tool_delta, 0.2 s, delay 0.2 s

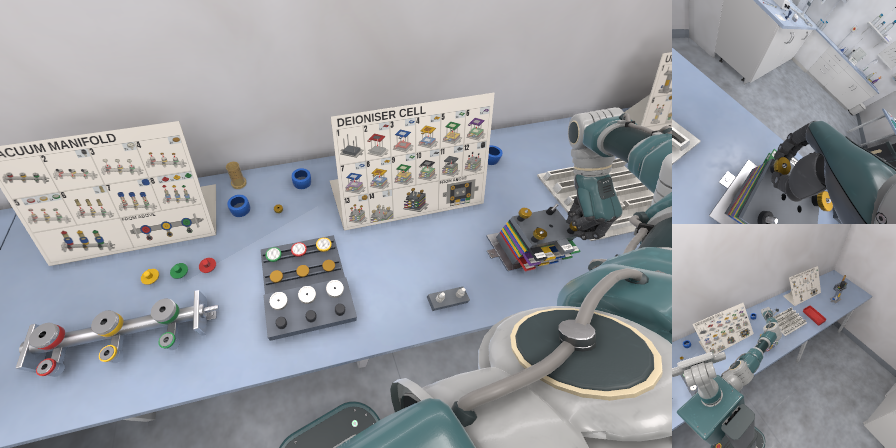R 550 584 398, 1 100 0, 31 0 -95, 16, tips 15 30 124, 24 59 126, 7 62 126, -10 41 57, -21 41 52. Base. Head -27 55. Camera 713, 0 82 57, 100 1 0

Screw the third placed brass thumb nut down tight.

R498498500501500497487t499500500i500501500m501500500r500499500l500500500 B500500500
